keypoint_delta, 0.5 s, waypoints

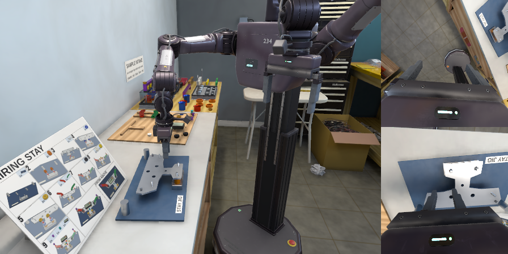R -103 473 870, 0 100 0, -2 0 -100, 37. L 247 194 614, 0 100 0, -67 0 74, 110. Base. Camera 1441, -1 39 92, 100 2 0

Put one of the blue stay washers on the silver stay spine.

R489505698501500500501500500 L499499501500501500500501500 B500500500
